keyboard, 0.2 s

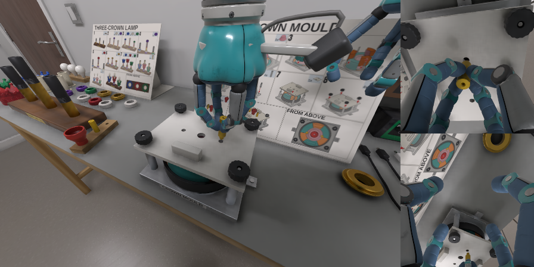R 257 60 207, 0 100 0, -64 0 -77, 70, tips 0 -41 123, 42 0 123, 0 42 123, -42 0 123. L 37 122 181, 5 100 6, 22 4 -97, 6, tips 0 8 122, 12 0 122, 0 -12 123, -8 0 122. Base. Head 0 38. Camera 250, 0 62 78, 100 0 0

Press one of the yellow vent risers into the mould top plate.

L> a1 f1 w2 k1 x6
